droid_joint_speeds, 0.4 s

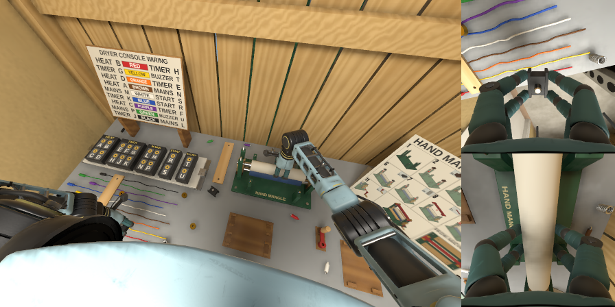R joints 38 5 -43 54 29 -82 29, 523 -108 928, 0 0 -100, 100 1 0, 42, tips 19 -29 130, 19 30 131, -19 30 131, -19 -29 131. L joints -6 98 -69 115 40 -22 130, 151 445 917, 0 0 -100, -26 -97 0, 26, tips 18 21 131, 19 -22 131, -19 -21 131, -19 21 131. Torso joints 929. Base. Camera 121 18 1617, 53 13 -84, 24 -97 0

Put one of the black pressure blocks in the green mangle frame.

[-0.01, 0.01, 0.00, 0.04, 0.00, -0.03, 0.01, 0.75, 0.000, 0.000, 0.000, 0.003, 0.003, 0.001, 0.003, 0.000, 0.000, 0.003, -0.002, 0.001, 0.00, 0.00, 0.00, 0.00, -0.01, 0.00, 0.01, 0.89, 0.000, 0.000, 0.000, 0.000, 0.000, 0.000, 0.000, 0.000, 0.000, 0.000, 0.000, 0.000, 0.000, 0.000, 0.000, 0.000]
